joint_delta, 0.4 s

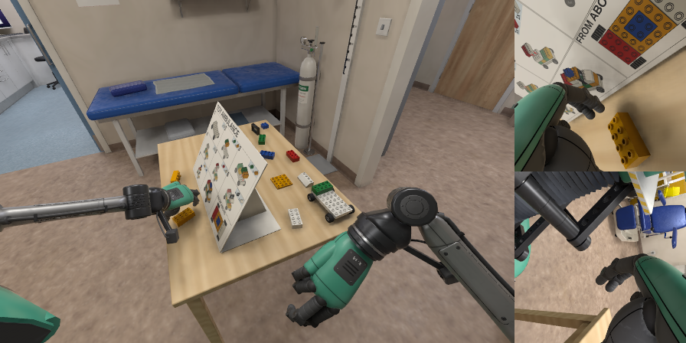R joints 41 25 -43 113 89 -99 -103, 331 19 143, 14 45 -88, -96 30 0, 76, tips 15 1 124, 24 92 125, 6 92 125, -10 40 66, -21 39 60. L joints 62 86 -85 111 24 -35 31, 484 432 50, 20 46 -87, -92 40 1, 79, tips 15 1 125, 24 -94 126, 6 -94 126, -10 -40 66, -21 -39 60. Torso joints 235. Base. Head 20 32. Camera 144 31 558, 72 29 -63, 34 -94 -5

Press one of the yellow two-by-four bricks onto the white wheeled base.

R500500500500500500500501t500500500i500500500m500501500r500500500l500500499 L476471493466452514541496t500496500i500502500m500505500r500500500l500500500 B500500500 E499500
